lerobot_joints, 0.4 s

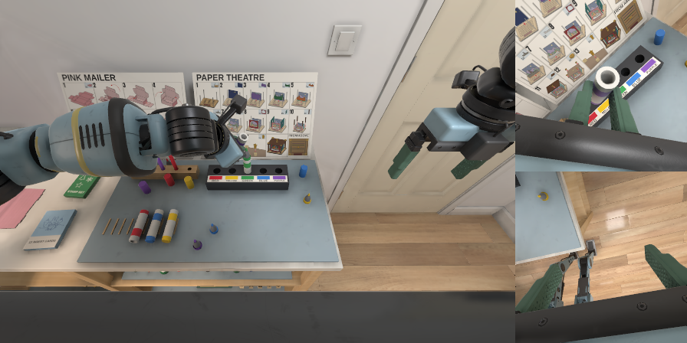R joints 108 66 -76 121 -81 102 -124, 390 -313 1097, 1 0 -100, 0 -100 0, 110. L joints 96 33 -87 114 42 -70 28, 540 53 1023, 64 -26 -72, -71 -57 -42, 23. Torso joints 479. Base. Head 0 50. Camera 139 0 1396, 64 0 -77, 0 -100 0
{"right_j1.pos": 108.5, "right_j2.pos": 66.0, "right_j3.pos": -76.4, "right_j4.pos": 120.8, "right_j5.pos": -81.4, "right_j6.pos": 102.4, "right_j7.pos": -124.2, "right_grip.pos": 100, "left_j1.pos": 96.4, "left_j2.pos": 32.6, "left_j3.pos": -86.7, "left_j4.pos": 113.6, "left_j5.pos": 42.3, "left_j6.pos": -69.7, "left_j7.pos": 27.6, "left_grip.pos": 21, "t1.pos": 478.9, "forward.pos": 0.0, "left.pos": 0.0, "turn_left.pos": 0.0, "pan.pos": 0.0, "tilt.pos": 50.1}

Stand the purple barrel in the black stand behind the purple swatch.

{"right_j1.pos": 108.5, "right_j2.pos": 66.0, "right_j3.pos": -76.4, "right_j4.pos": 120.8, "right_j5.pos": -81.4, "right_j6.pos": 102.3, "right_j7.pos": -124.2, "right_grip.pos": 100, "left_j1.pos": 89.2, "left_j2.pos": 18.8, "left_j3.pos": -83.6, "left_j4.pos": 96.9, "left_j5.pos": 37.0, "left_j6.pos": -64.7, "left_j7.pos": 41.1, "left_grip.pos": 0, "t1.pos": 478.6, "forward.pos": -0.1, "left.pos": 0.0, "turn_left.pos": 0.0, "pan.pos": 0.0, "tilt.pos": 50.1}
